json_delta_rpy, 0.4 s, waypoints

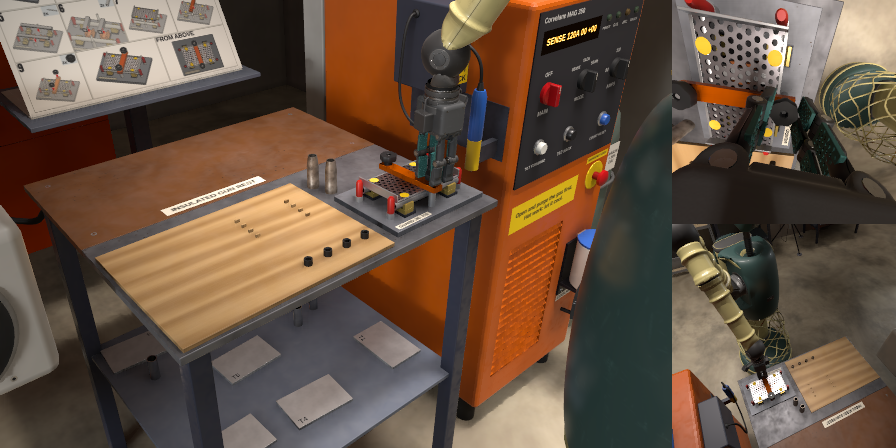R 552 -365 91, 1 0 -100, -90 44 -1, 32. Camera 123 692 646, 45 -73 -52, -85 -52 -1

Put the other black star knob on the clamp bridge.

{"arm": {"position": {"x": -0.8, "y": 0.1, "z": -3.3}, "rotation": {"roll": -0.3, "pitch": 0.2, "yaw": -38.9}, "grip": 0.00}}
